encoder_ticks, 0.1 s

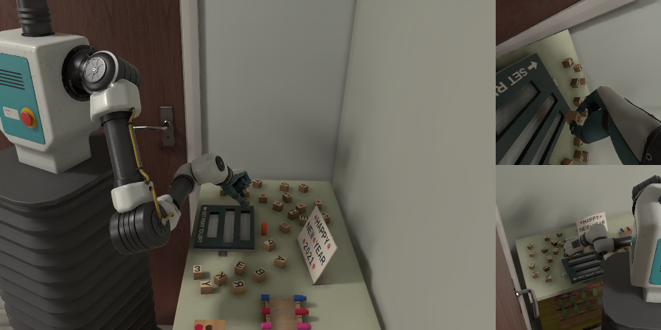R joints -34 29 126 -4 -46 -10, 321 -362 884, 26 -50 -82, 89 46 1, 7, tips 15 33 124, 15 63 125, 6 45 63, -10 43 56, -22 42 50. Torso joints 426. Base. Camera -671 -852 1583, 80 39 -46, 45 -89 2
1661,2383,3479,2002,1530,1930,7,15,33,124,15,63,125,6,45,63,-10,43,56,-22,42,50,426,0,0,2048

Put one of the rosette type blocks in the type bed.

1658,2394,3472,2005,1540,1937,0,16,44,120,17,52,121,6,45,63,-10,42,56,-21,41,51,426,0,0,2048
